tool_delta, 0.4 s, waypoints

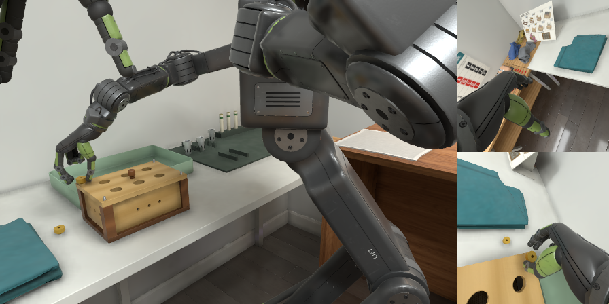R -383 308 771, 0 100 -1, -100 0 -7, 31, tips 15 24 124, 23 70 126, 7 70 125, -10 40 66, -22 39 59. L -160 18 330, 1 100 0, 99 -1 12, 96, tips 15 12 123, 21 -106 124, 4 -106 125, -13 -107 122, -28 -104 102. Base. Camera 1192, -1 31 95, 100 3 0

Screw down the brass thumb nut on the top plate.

R498500502500500500501t500500500i500501500m500500500r500500500l500500500 L501500500500500500500 B500500500
